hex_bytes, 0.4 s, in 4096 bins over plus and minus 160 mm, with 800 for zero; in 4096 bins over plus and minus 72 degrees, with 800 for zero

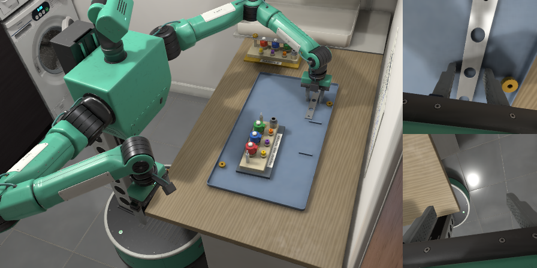R -237 915 624, 0 100 0, -50 0 -87, 110. L 336 1144 1243, 0 100 0, 92 0 -38, 43. Base. Camera 1161, -8 72 69, 99 12 0

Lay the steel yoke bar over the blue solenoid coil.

8008008008008008000007FB800804800800800FFF800800800
